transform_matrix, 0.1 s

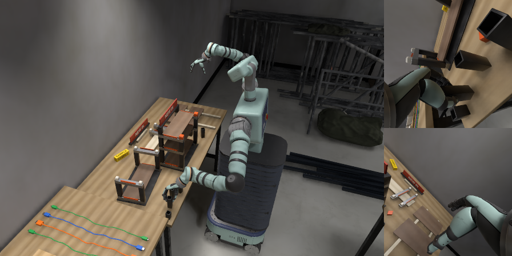R 468 -308 470, -1 0 -100, 100 0 -1, 81, tips 13 -10 103, 18 89 104, 3 90 105. L 343 519 72, -3 44 -90, -100 -9 0, 20, tips 13 -24 104, 17 -57 105, 3 -57 105. Base. Camera -112 1479 1336, 26 -77 -59, -94 -34 1
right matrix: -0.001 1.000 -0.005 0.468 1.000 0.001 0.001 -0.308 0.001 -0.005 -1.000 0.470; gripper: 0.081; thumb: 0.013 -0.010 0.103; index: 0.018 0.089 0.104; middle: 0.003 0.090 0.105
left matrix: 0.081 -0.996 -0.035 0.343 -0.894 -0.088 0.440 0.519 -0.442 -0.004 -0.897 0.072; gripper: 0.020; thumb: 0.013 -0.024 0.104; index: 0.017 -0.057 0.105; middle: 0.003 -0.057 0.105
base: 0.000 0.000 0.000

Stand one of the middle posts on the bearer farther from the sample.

right matrix: -0.001 1.000 -0.005 0.467 1.000 0.001 0.001 -0.308 0.001 -0.005 -1.000 0.470
left matrix: 0.080 -0.996 -0.036 0.364 -0.893 -0.088 0.442 0.515 -0.444 -0.003 -0.896 0.112; gripper: 0.005; thumb: 0.014 -0.037 0.100; index: 0.017 -0.046 0.102; middle: 0.004 -0.051 0.103
